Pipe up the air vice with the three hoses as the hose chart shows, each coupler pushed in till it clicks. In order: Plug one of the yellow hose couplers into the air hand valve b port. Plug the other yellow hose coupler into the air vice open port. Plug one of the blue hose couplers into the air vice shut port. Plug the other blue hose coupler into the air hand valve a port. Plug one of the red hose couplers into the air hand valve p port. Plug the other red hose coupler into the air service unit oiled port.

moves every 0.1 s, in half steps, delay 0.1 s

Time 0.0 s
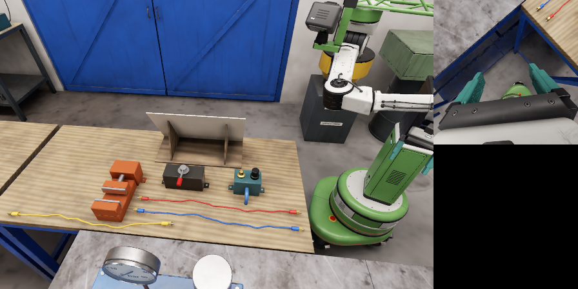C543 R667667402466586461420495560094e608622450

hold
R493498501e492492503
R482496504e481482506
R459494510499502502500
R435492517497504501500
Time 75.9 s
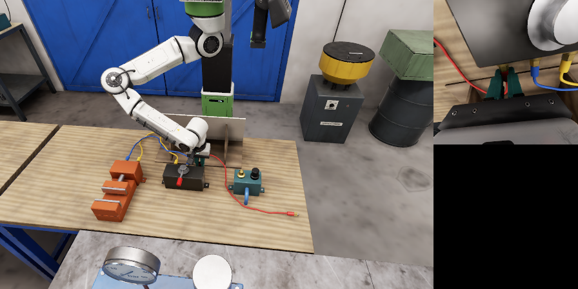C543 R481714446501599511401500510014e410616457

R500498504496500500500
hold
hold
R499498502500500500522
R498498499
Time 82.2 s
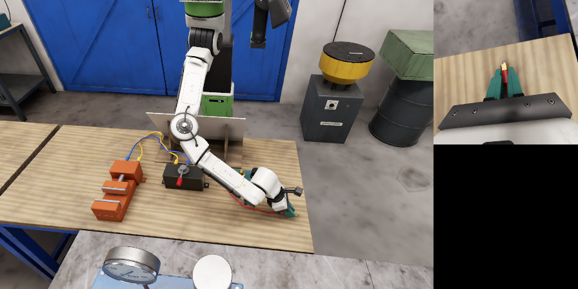C543 R575722389557582494490500401013e472641421

R496478500500502500500
R489466499498506504500
R484456496499512506500
R475448492499520511500
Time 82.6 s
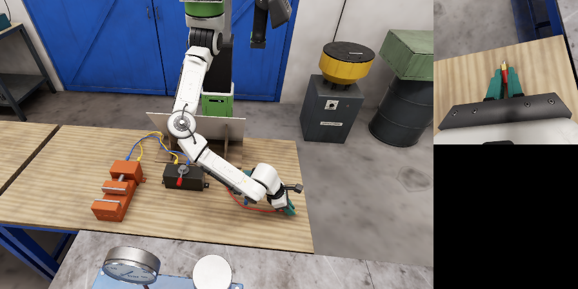C543 R574717389556583492487499401014e470637420

R468446493499528515500
R463448493496530516500
R460450491496532516500
R458450490498534517500
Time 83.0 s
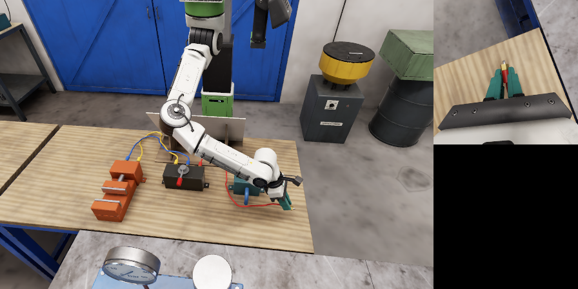C543 R567706387544587480468495405014e467623414

R460450491498534517500
R459452493498534517500
R457452496498534517500
R457454510495534518500
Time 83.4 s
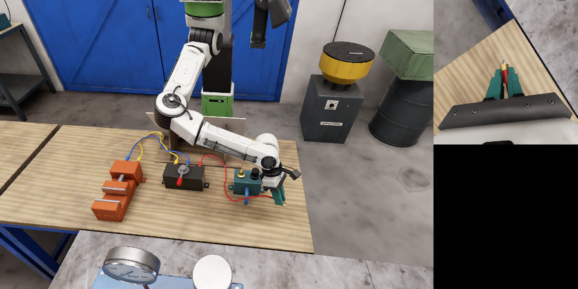C543 R559697386530591471449489415014e465613412

R457458527495534518500
R455464549496534516500
R453468566496534516500
R453472584495534515500
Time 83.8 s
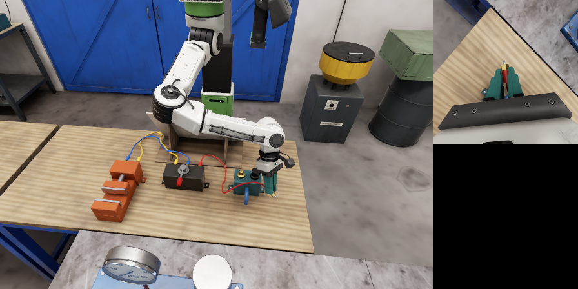C543 R548687392508592462429479432014e465606410

R454474591495534515500
R452476594495534515500
R452476594496534516500
R456482594494534517500e553506489
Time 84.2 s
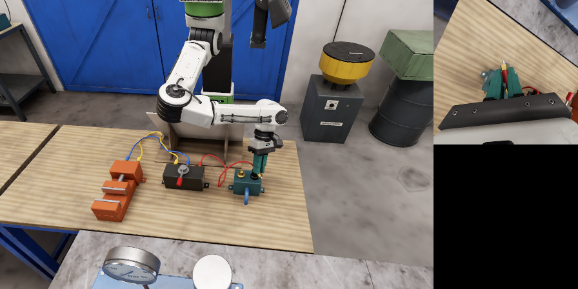C543 R538681411489590458418468453014e469604409

R464494589492534516500e583488486
R477514580490532515500e607484487
R491536571488532514500e623506497
R505558561484530514500e639520508
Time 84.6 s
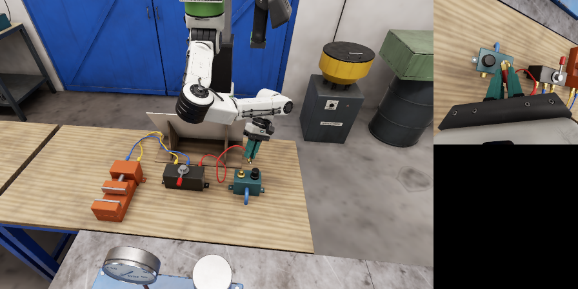C543 R532682428470585456413457476014e485603407

R516574553480528512500e648528522
R515578546478522511500e639536535
R504574540479518510500e607550541
R490566533482512509500
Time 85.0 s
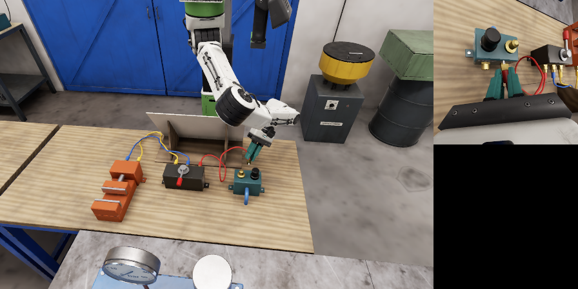C543 R534697439454574451415447499014e514609411

R478558525487508507500
R474548516492504503500
R473538509
R479526505500500500500
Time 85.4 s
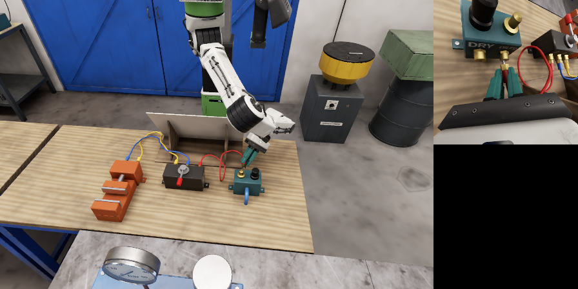C543 R531708443449568448417444508014e523621417

R486516502
hold
R497502501
hold
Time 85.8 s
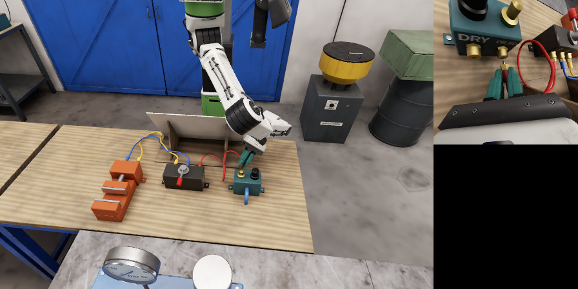C543 R527712444449568448417444508014e522624418

hold
R500498496
R500498491
R499500488
R499500488
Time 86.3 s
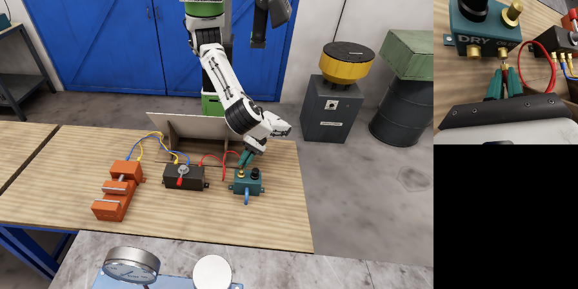C543 R527712443449568448417444508014e522623417

R498500486
R498498481
R498498474
R497498467
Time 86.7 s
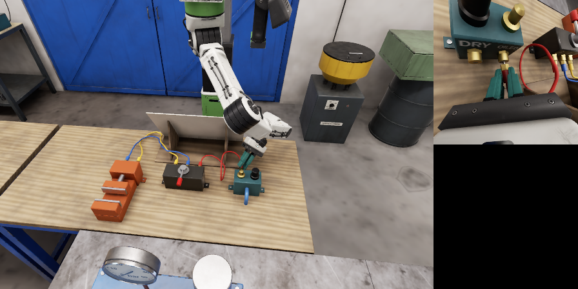C543 R527712441449569449417444508014e520622416

R497500467
R498500474
R497500483
R498500495
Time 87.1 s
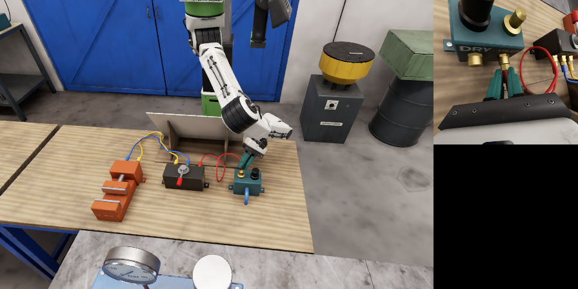C543 R527712440448570451417444507014e519621416

R499500502
R500498504
R500498504
hold
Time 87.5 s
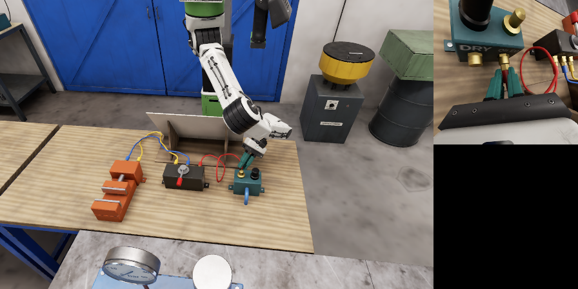C543 R527712440449568448417444508014e520622416

hold
R499498502499500502522
R498498499
hold
hold
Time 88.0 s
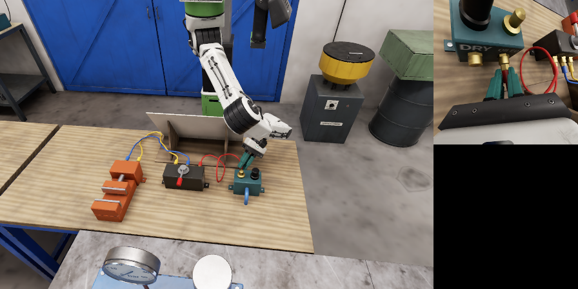C543 R527712440449568448418444508014e521622416

hold
hold
hold
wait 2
R504492500
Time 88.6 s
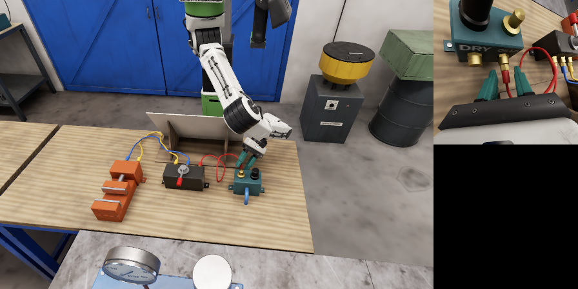C543 R527712440448568447418444508036e521622416

R512482499
R523466498
R533452497
R544438493497498496500
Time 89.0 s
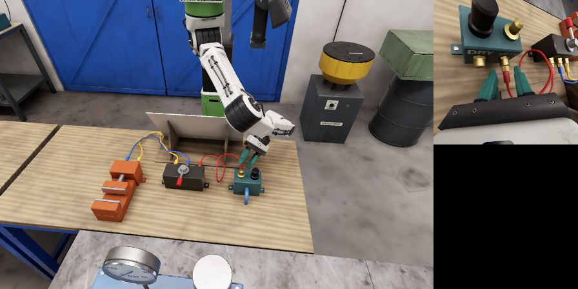C543 R531707440449568447418444508036e522619416

R550430490497496492540e535428498
R554428487495492488540e537418498
R555430485493488483540e523426498
R553436484490486479540
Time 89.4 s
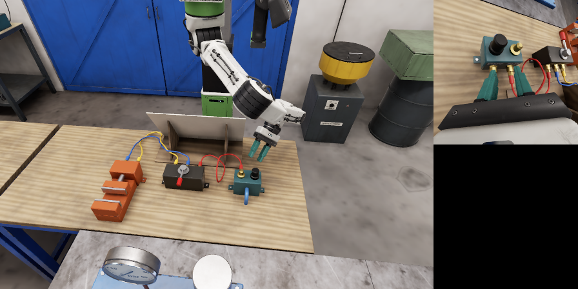C543 R540694438454569444415448507036e528606415

R553440480489484477540
R546448481490484479540
R537458485493488483540
R525470490496492487536
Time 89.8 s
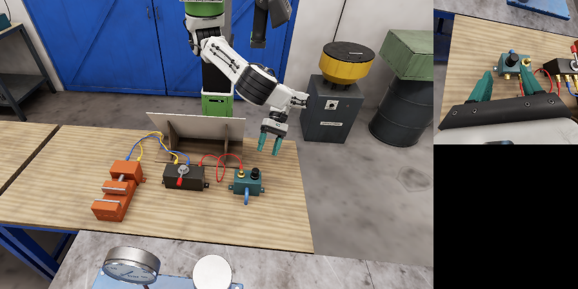C543 R551682434472571435407463500058e529594415

R516482495496494491500
R508490497
R503496499
hold
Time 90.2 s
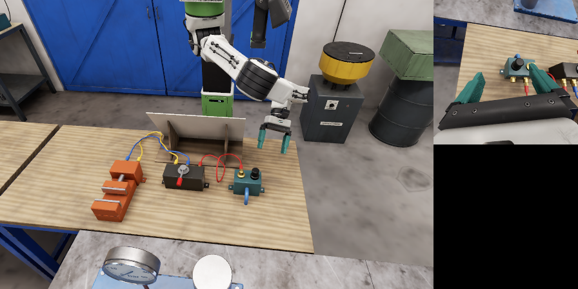C543 R555677432480571432405469496094e529589415

hold
hold
hold
hold
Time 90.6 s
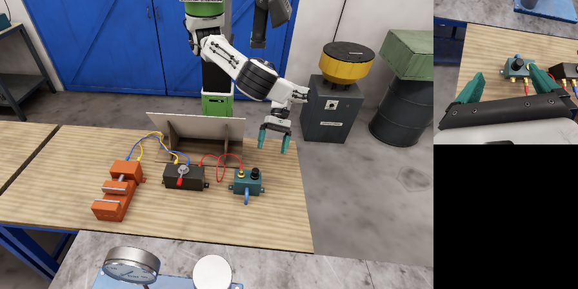C543 R555677432479571432405469497094e529589415

hold
hold
hold
hold
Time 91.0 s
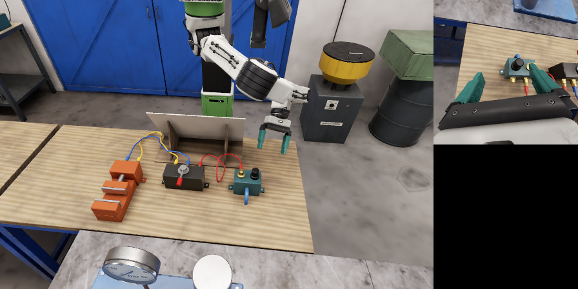C543 R555677432479571432405469497094e529589415

done
